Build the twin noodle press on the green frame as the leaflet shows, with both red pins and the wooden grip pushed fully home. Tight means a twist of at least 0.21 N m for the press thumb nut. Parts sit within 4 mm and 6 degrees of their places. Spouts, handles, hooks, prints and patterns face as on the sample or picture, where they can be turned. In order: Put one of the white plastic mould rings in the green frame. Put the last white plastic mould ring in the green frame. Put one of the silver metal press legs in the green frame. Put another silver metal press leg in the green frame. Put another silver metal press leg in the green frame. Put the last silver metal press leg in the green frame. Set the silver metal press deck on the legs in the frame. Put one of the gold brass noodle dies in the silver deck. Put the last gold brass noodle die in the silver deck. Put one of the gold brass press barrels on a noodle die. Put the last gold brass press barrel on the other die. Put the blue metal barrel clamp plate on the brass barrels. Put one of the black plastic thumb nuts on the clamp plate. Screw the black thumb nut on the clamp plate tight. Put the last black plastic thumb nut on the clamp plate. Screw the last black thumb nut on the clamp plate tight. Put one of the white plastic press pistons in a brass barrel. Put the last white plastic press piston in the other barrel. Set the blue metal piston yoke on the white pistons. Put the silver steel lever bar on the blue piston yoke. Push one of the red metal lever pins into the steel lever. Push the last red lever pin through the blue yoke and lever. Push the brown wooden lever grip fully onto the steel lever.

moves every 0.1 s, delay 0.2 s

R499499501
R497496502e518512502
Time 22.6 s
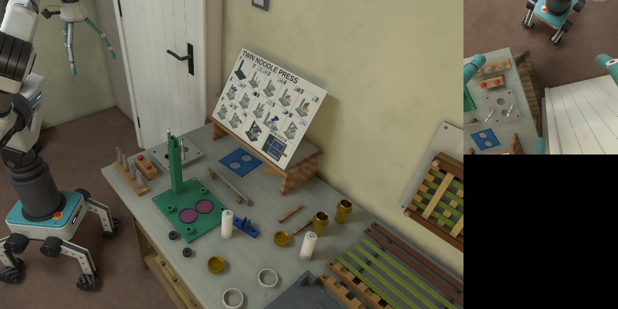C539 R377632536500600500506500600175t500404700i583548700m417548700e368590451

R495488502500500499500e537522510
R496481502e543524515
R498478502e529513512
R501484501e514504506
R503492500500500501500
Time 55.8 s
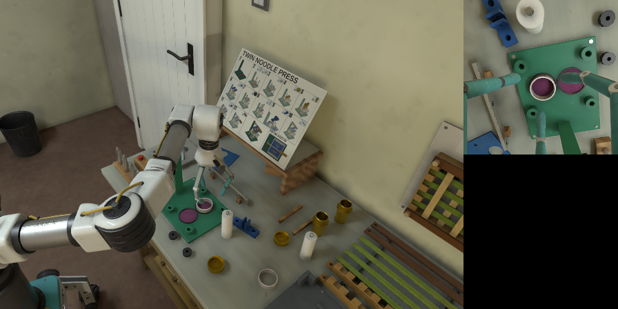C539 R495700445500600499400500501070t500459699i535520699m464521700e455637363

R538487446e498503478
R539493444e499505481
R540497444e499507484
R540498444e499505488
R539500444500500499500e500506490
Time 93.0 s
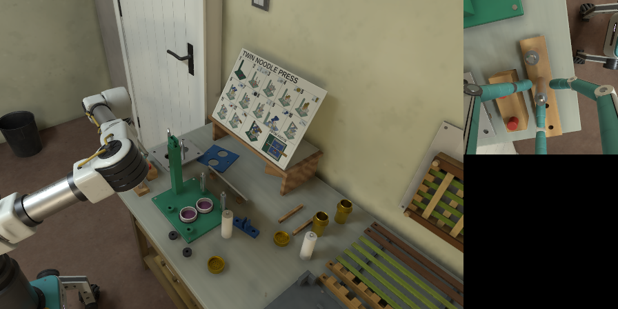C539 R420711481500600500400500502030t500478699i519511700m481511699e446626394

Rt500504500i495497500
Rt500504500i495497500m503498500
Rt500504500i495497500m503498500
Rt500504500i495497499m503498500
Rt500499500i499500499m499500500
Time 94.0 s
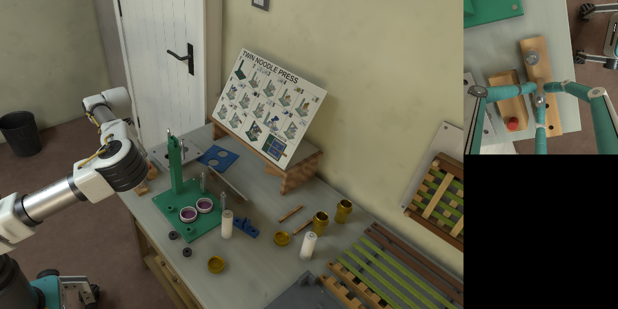C539 R420711481500600500400500502012t500487698i509505699m488507699e446626394

hold
R499488501
R499475500
R499456496e495481491
R499445488e494475484
R500449471t500512496i484491493m515491494e499477468
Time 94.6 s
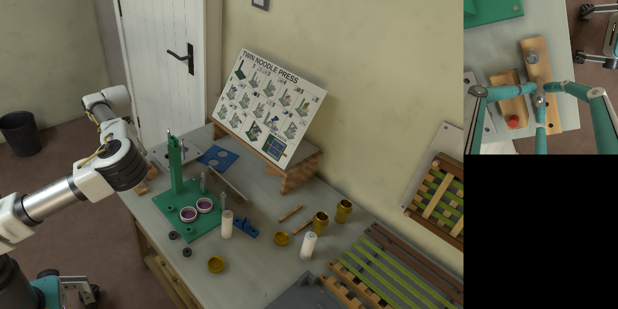C539 R420708481500600500400500502013t500487699i509505699m488507699e446625394

R504463454t500514496i481490492m517489493e504484454
R516480443t500515495i480489491m519488492e509494443
R530491442e511504439
R542496446e511510441
R549499451e508514445
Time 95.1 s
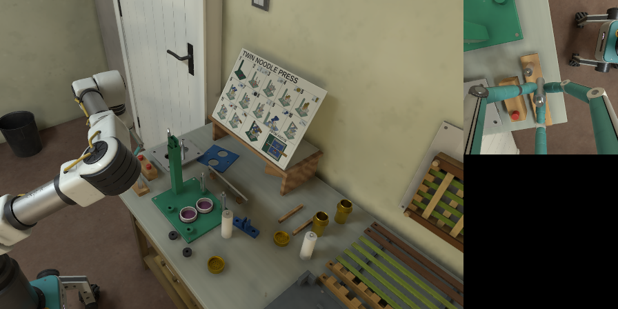C539 R424691466500600501400500502012t500487699i509505699m488507699e447617374

R554499454
R556498456
R556499457
R557500458e500515460
R557503458
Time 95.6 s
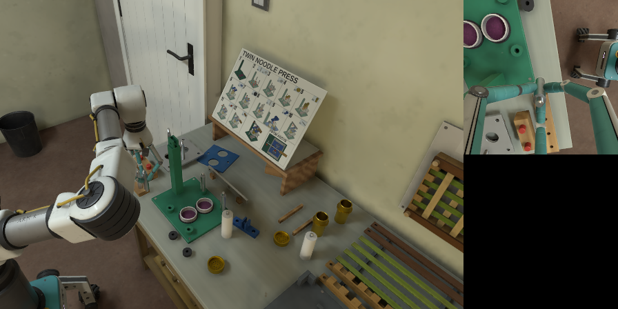C539 R446691446500600501400500502012t500487699i509505699m488507699e451623352

R557505459
R555513460
R550521463e500521475
R536527473e501520483
R521526484e501515489
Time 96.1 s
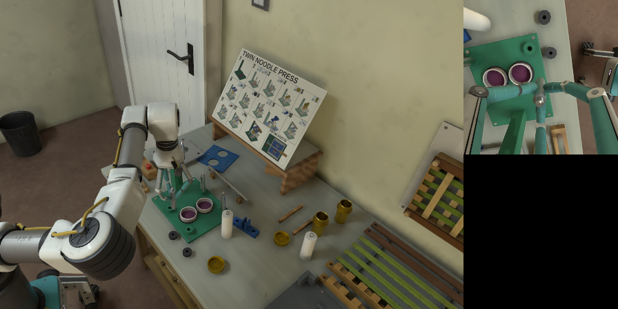C539 R468693431500600501400500501012t500487699i509505699m488507699e451629341

R508518493
hold
hold
hold
R499498501
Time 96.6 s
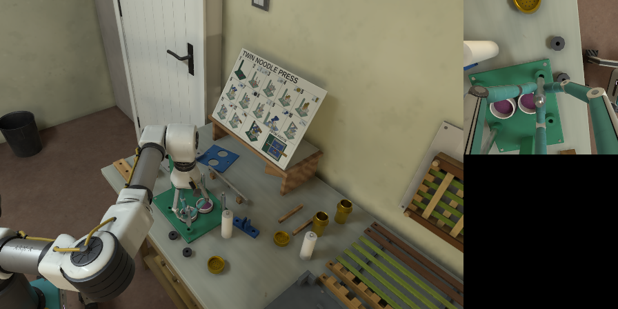C539 R479703424500600501400500502012t500487699i509505699m488507699e451634336

hold
R499501500
R498505499501500500500
R497508498502500500500
R498508498
R498507499
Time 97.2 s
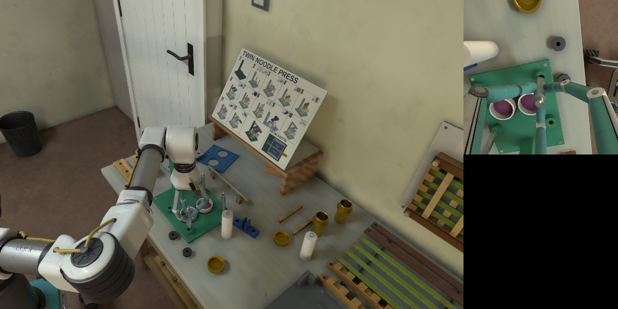C539 R479704424500600501400500502012t500487699i509505699m488507699e451635335

R498507500
R498507501
R499507501
R499505501
hold
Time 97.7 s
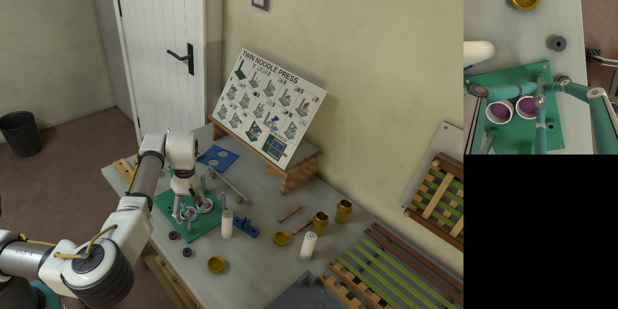C539 R479708424500600502400500502012t500487699i509505699m488507699e451637334

R499500500
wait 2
Rt500507498i489494496m510494496
Rt500499500i500500501m500500501
Ri501500500m499500500
R499500501t500499500i501501500m499500500
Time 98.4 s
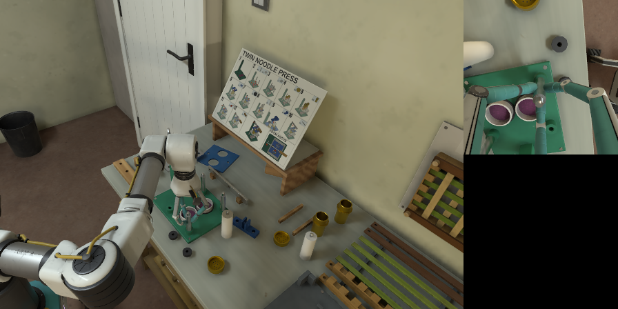C539 R479709424500600502400500502012t500487699i509506699m488507699e451638334

Rt500498500i501501499m499501499
Rt500497500i502501500m498501500
Rt500497500i503501500m497502500
Ri503502500m498501500
Rt500499500i504502500
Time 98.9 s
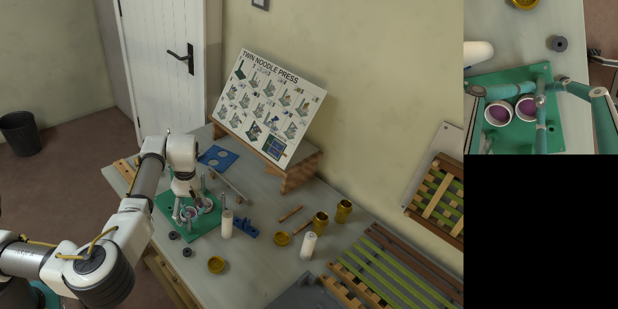C539 R479709424500600502400500502020t500483699i512507699m485509699e451638334

Rt500499500
Rt500499500i502501500
hold
hold
R498489500t500498500i502501500m498501500
R498478500
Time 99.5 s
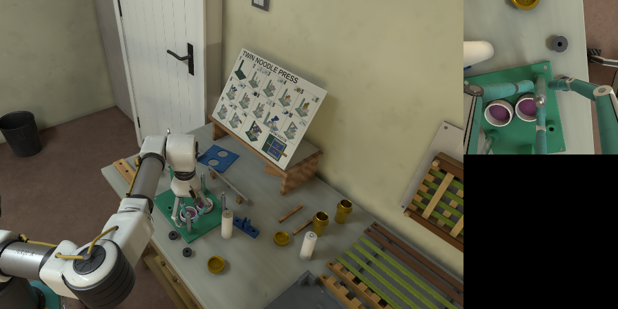C539 R479709424500600502400500502026t500481699i517510699m483510699e451638334

R497464502e497486502
R493456506e497481507
R482457518e498477515
R469465531499500500500
R459477541
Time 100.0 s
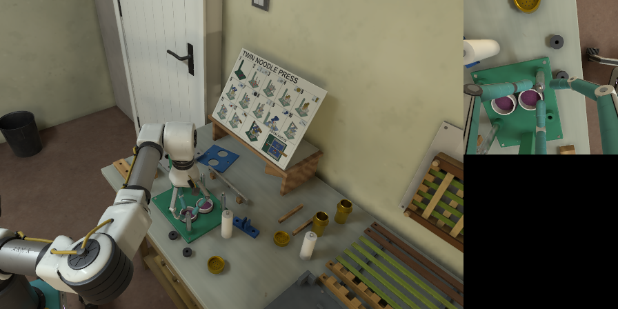C539 R477696426500600503400500502030t500479699i519511700m482511699e450632336

R454486546
R452492547e503486539
R452495547e502487539
R452497548e501488542
R452498548500500500500e500489543
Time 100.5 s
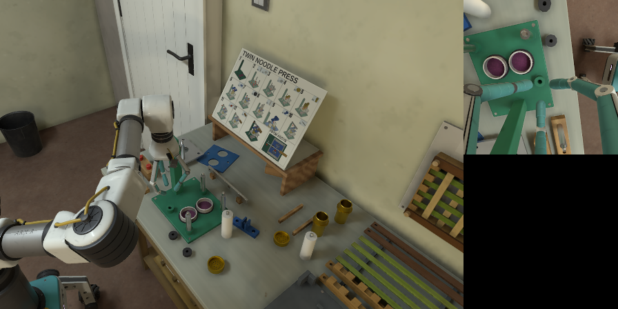C539 R458690443500600501400500502030t500479699i519511700m482511699e451624351

R451500548e499491545
R451502547e497494549
R453507546e496495547
R456511543500500501500
R466516533
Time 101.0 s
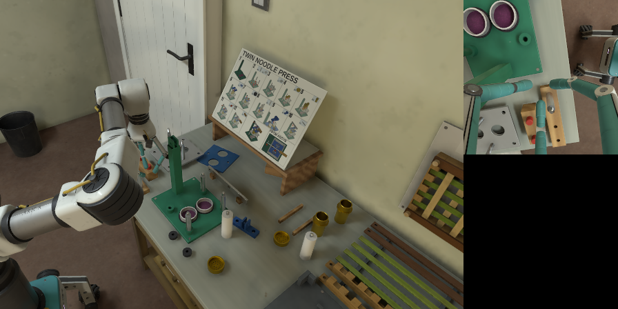C539 R438691462501600501400501502030t500479699i519511700m482511699e449619371

R478517522
R488512511500500500500
hold
hold
hold
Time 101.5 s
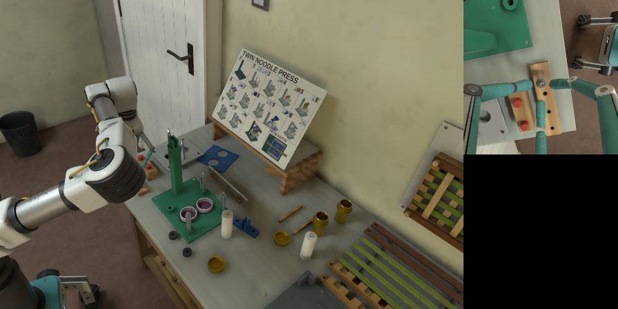C539 R429696471500600500400500502030t500479699i519511700m482511699e448621381

hold
R499507500
R499516500
R499526500
R499531500e505514502
R499531500
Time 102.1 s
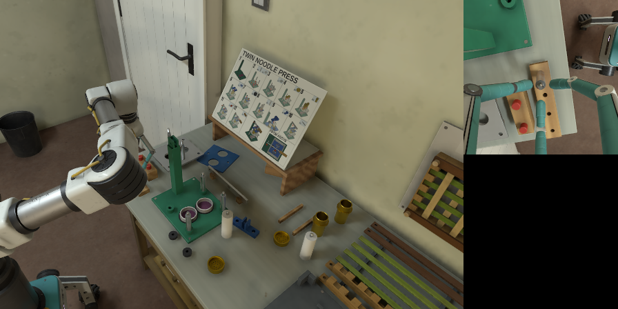C539 R429700471500600500400500502030t500479699i519511700m482511699e448622381

R498526500
R498517501
hold
hold
hold
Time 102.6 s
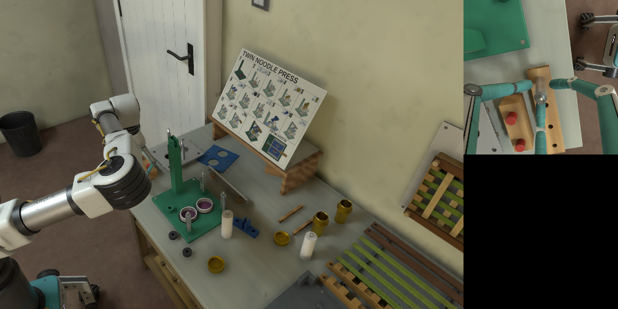C539 R429711471500600500400500502030t500479699i519511700m482511699e450627382

hold
Rt500504500i496497500m503498500
R499499500
Ri496498500m503498500
Rt500504501i495498500m503498501
Ri496498500m503498501
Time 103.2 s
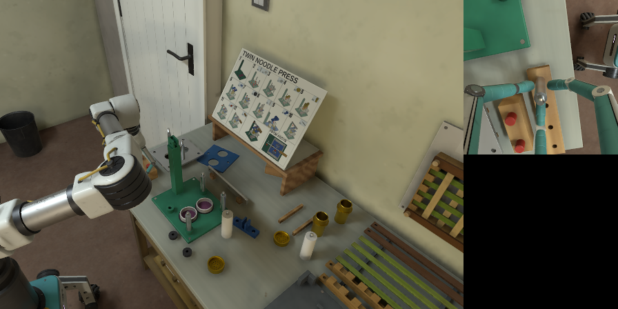C539 R429711471500600500400500502022t500483699i515508699m484509699e450627382

Rt500504500i496497500m504498500
Rt500501500i500499500m505497500
Rt500503499i498499499m503499499
Rt500509497i490495496m510495496
Rt500514495i483491493m515491493
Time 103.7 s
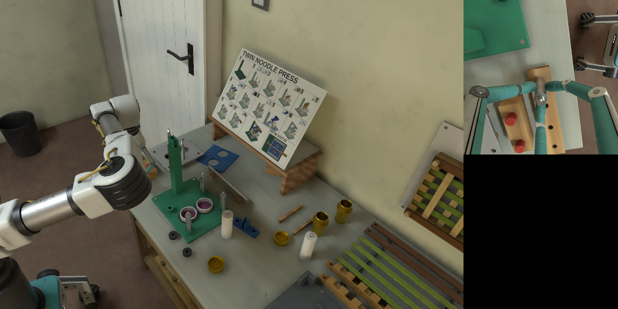C539 R429711471500600500400500502016t500486700i512507700m488507700e450627382

Rt500512496
hold
Ri485490494
hold
hold
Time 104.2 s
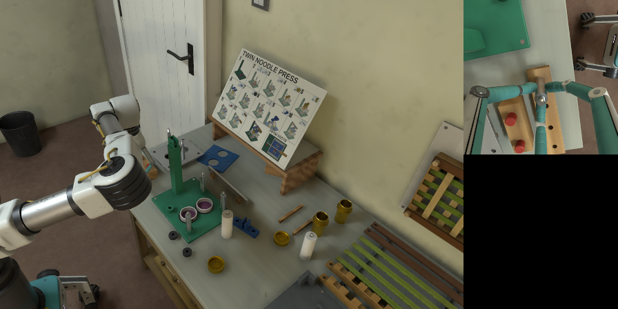C539 R429711471500600500400500502013t500488699i511507699m489507699e450628382

R499489501
R500479499
R508468492
R518462483
R531466473t500513495i483489492m516490493e501491466
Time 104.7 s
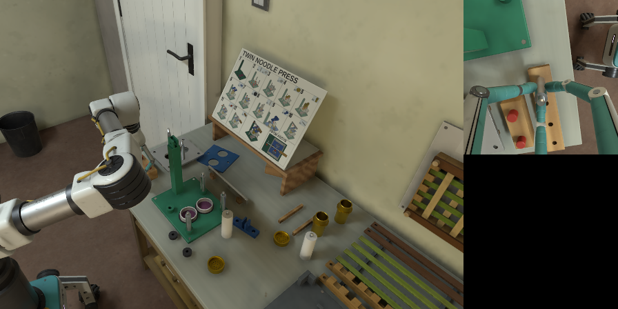C539 R429706470500600500400500501013t500487699i511507699m489507699e450626381

R540475466t500515495i481488492m518489492e502495460
R546485460t500516494i479487490m520488491
R548492459
R546500459
R543507462e503514463
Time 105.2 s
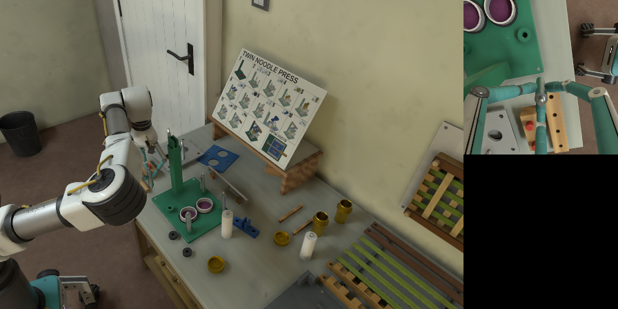C539 R446697457500600501400500502012t500488699i511507699m489507699e451624365

R532513472
R520516482
R508513492
hold
hold
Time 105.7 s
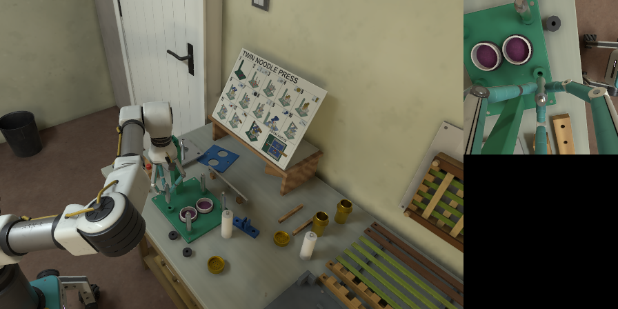C539 R460702446500600500400500502012t500488699i511507699m489507699e453629354

hold
R499503501500500500500
R499507501500500501500
R499509501
R499508501500500501500
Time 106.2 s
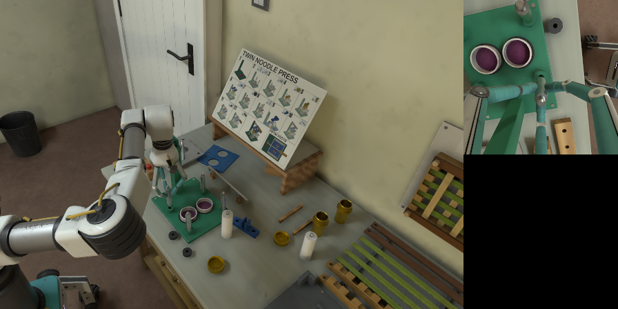C539 R460703446500600500400500502012t500488699i511507699m489507699e453630354

R499507500
R499507500
R499507500
R499507500
hold
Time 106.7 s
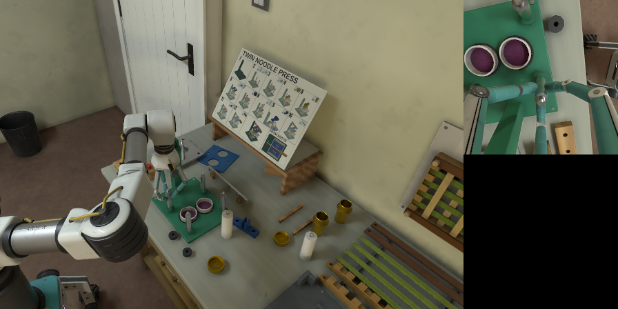C539 R460708446498600500400498502012t500488699i511507699m489507699e454632354

hold
hold
R498500501t500511496i484490493m515490493
Rt500504499i495496498m505497498
Rt500499500i501500500m499500500
Rt500499500i501501500m499501500
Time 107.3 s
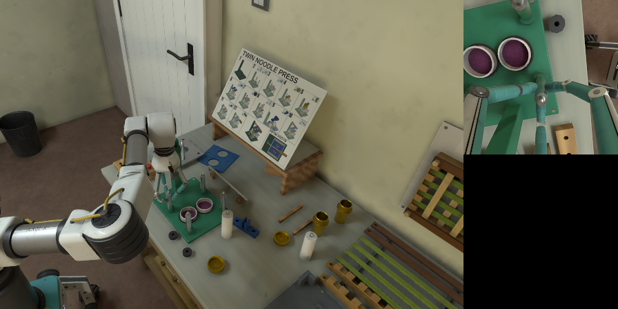C539 R460709446498600500400498502012t500488699i511507699m489507699e454633354

Rt500498500i501501500m499501500
Rt500498500i502501500m498501500
Rt500496500i504502500m496502500
Rt500496500
hold
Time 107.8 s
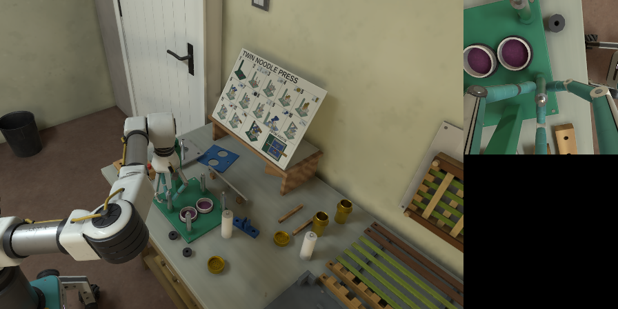C539 R460709446498600500400498502018t500485699i513508699m487508700e454633354

Ri501500500
Rt500499500
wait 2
R499489500t500494500i505503500m495503500
R499478501t500489500i510506500m490506500e497489500
R497463502500498500500t500485500i514508500m486508500e495483500
R492455504500496500500t500484500i515508500m485508500e494480504
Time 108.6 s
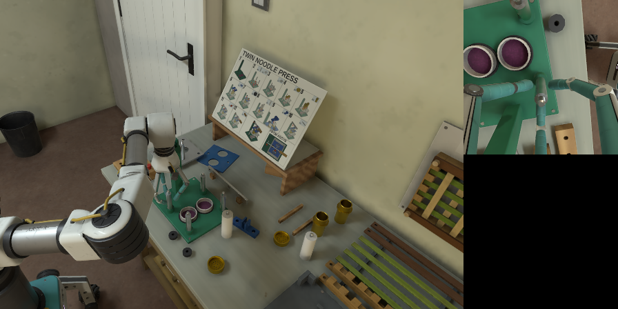C539 R460708446498600500400498502034t500476699i520511700m480512700e454632354

R477460513499492501500t500484500i515508500m485508500e495481514
R460472523499489501500t500484500i515509500m485508500e497486523
R448488531499487501500t500484500i515509500m485509500e498490533
R443498535499487501500t500484500i514509500m485509500e499495537
R442505536499487502500t500484500i514508500m486509500e499498540
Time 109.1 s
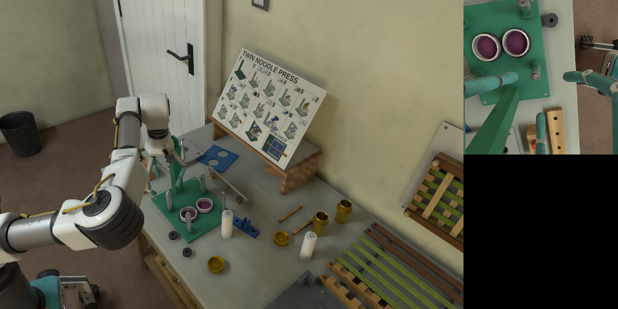C539 R454694449498600500400498494083t500452699i541524700m459524700e452625358

R445509539499487502500t500484500i514508500m486508500e498500544
R452512545499486502500t500483500i515508500m486508500e497504550
R462512551499485502500t500483500i515508499m485508499e494506556
R478513558500484502500i510506499e493513559
R494514562500484502500e491519561
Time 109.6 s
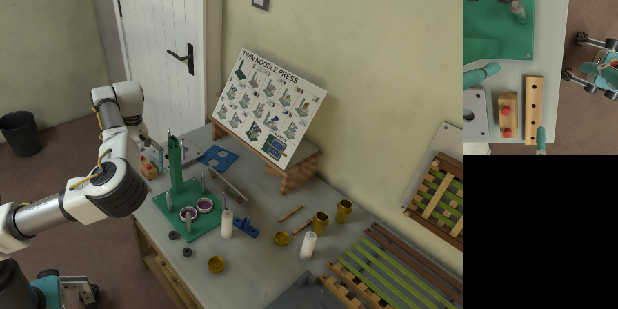C539 R431696464496600497403496475139t500424700i566538700m434538700e450623376

R511514561500485502500e490523557
R524512559500486502500e487523555
R532512556500487501500e484524552
R535514554501487501500e480524555
R535518551501487501500
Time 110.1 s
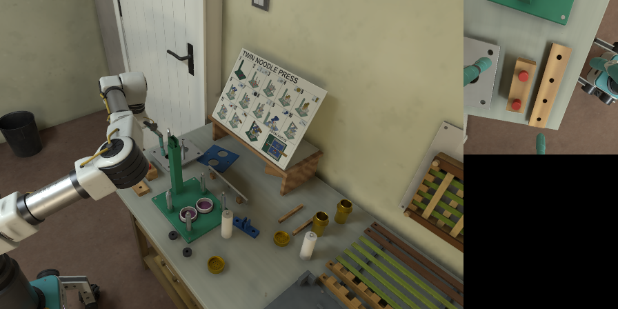C539 R428702489494600495412492454162t500412699i575544699m425543699e445629401

R534522547501487501500
R525524535500489501500
R516523522500492500500
R507515510
R503508504501498499500
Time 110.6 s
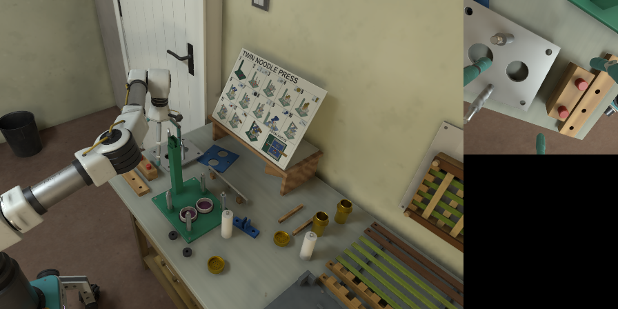C539 R442711511491599493423489438162t500412699i575544699m425543699e432642425

R501502501
hold
R499499499
hold
R499504499
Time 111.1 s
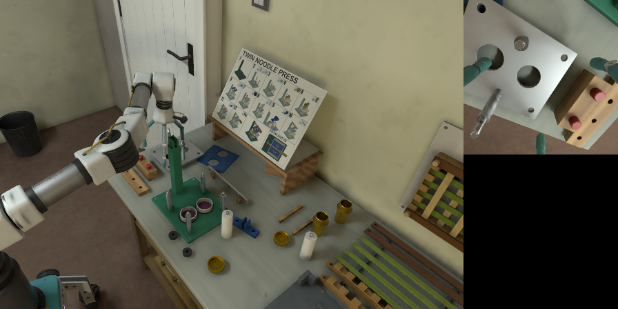C539 R444714513492599493424489435162t500412699i575544699m425543699e432643426

R499512498
R499520497e503511500
R499524498500499500500e502512500
R499520499
R498512500
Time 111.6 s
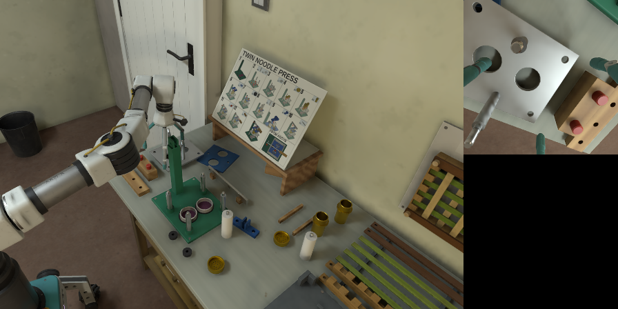C539 R444717512492599493424490435162t500412699i575544699m425543699e433645426

R498505500
hold
hold
hold
Rt500510500i491495500m509495500
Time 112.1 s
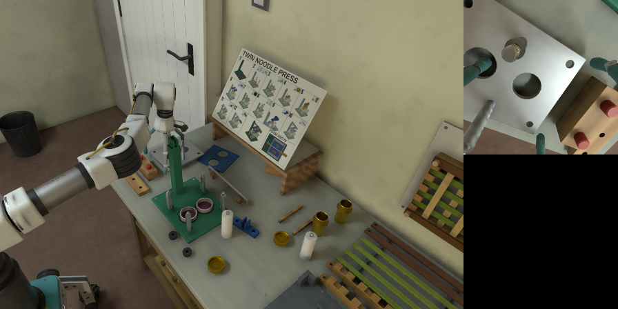C539 R444723512492599493425490435162t500412699i575544699m425543699e433647425

Rt500514501i482490503m518490503
Rt500514501i482490503m518490503
Rt500513500i485491501m515491501
Rt500514499i489492499m511493499
Rt500517500i489490499m511492499
Rt500523501i488486499m512488499
